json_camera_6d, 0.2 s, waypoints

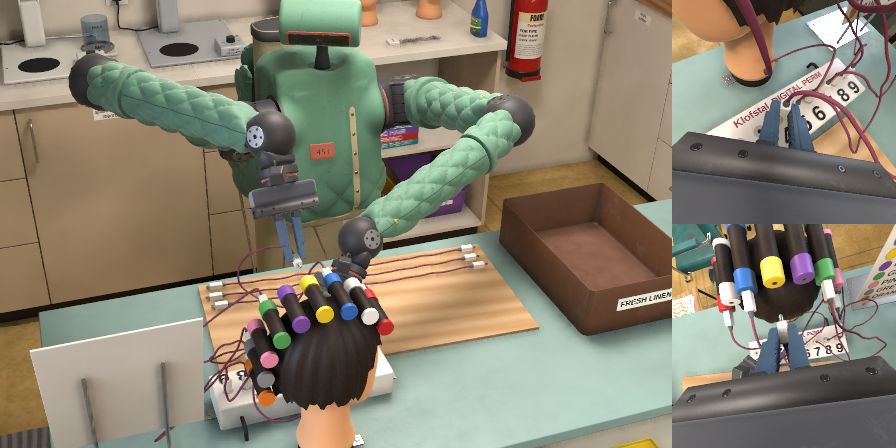R -70 52 1587, 21 98 -3, -95 19 -25, 12. L -25 218 1735, -35 90 -25, -89 -24 38, 12. Base. Camera 1210, 0 -85 -52
{"right": {"position": [-0.070, 0.052, 1.587], "rotation": [0.237, -0.077, -0.968, -0.950, 0.192, -0.248], "gripper": 0.012}, "left": {"position": [-0.025, 0.218, 1.735], "rotation": [-0.286, -0.354, -0.890, -0.892, -0.241, 0.383], "gripper": 0.012}, "base": [0.000, 0.000, 0.000]}

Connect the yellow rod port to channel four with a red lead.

{"right": {"position": [-0.066, 0.058, 1.576], "rotation": [0.237, -0.077, -0.968, -0.950, 0.192, -0.248], "gripper": 0.000}, "left": {"position": [-0.026, 0.228, 1.740], "rotation": [-0.286, -0.354, -0.890, -0.892, -0.240, 0.383], "gripper": 0.000}, "base": [0.000, 0.000, 0.000]}
